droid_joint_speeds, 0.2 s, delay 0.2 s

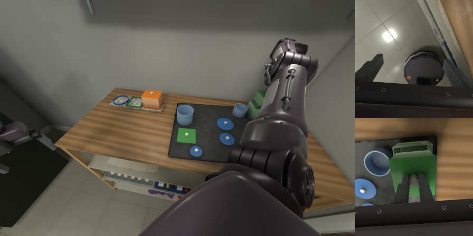R joints -38 114 -43 24 -44 82 -68, 204 -849 186, 0 0 -100, -74 -67 0, 16. L joints 126 18 -132 73 -73 41 138, 587 180 185, 0 0 -100, 0 -100 0, 110. Torso joints 699. Base. Head -42 44. Camera 116 -59 553, 53 -48 -70, -67 -74 0

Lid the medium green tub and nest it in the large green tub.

[-0.10, -0.20, 0.33, 0.20, 0.19, -0.44, 0.18, 1.00, 0.00, 0.00, 0.00, 0.00, 0.00, 0.00, 0.00, 0.00, 0.000, 0.000, 0.000, 0.00, 0.00, 0.00]
